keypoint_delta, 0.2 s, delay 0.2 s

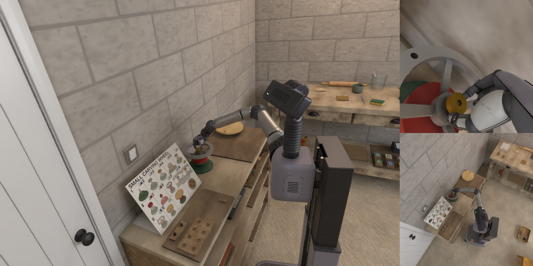R -100 838 1365, -4 100 -2, -89 -2 45, 15, tips 13 20 104, 13 58 106, 5 37 59, -8 35 52. Base. Camera 976, -5 47 88, 99 11 0

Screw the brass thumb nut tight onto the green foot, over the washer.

R500499499503501497495501501t486501500i514499500m500500500r500500499 B500500500
